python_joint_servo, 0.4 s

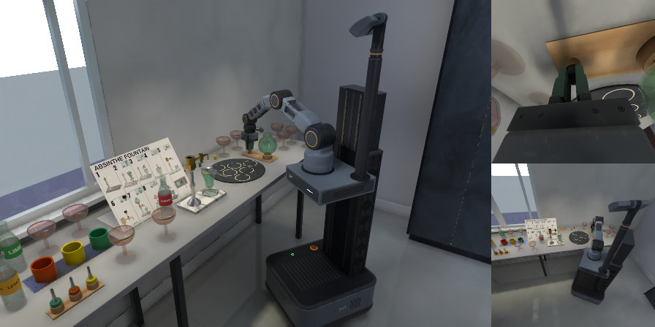R joints 79 60 66 1 53 -109, 172 -572 46, 2 0 -100, -48 88 -1, 12. Torso joints 494. Base. Camera 974 1255 811, -36 -84 -40, -92 40 -2
arm.servo_j([1.383, 1.046, 1.158, 0.022, 0.931, -1.897])
arm.gripper.move(0.012)
torso.move(0.494)
base.move(0.000, 0.000, 0.000)

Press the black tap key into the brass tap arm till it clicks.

arm.servo_j([1.383, 1.035, 1.161, 0.021, 0.938, -1.897])
arm.gripper.move(0.000)
